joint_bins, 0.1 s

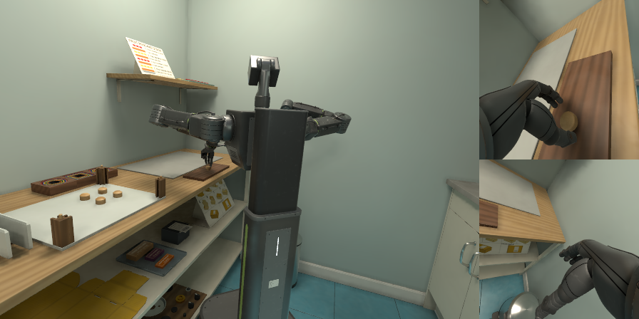R joints 142 84 -120 137 80 -79 54, 406 -288 226, 0 0 -100, 100 0 0, 81, tips 13 -10 103, 18 89 104, 3 90 105, -11 90 102, -24 88 86. L joints 97 38 -113 127 44 -75 101, 466 93 54, 1 0 -100, -100 -1 -1, 51, tips 13 -7 105, 20 -71 105, 5 -72 105, -8 -34 55, -18 -33 50. Torso joints 723. Base. Camera -918 526 406, 89 -40 -22, -40 -91 6

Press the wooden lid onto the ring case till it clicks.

128 128 128 128 128 128 128 255 128 128 128 128 128 128 128 128 128 128 128 128 128 128 128 128 129 128 128 128 128 128 163 128 128 128 128 128 128 128 128 128 128 128 128 128 128 128 128 128 128 128
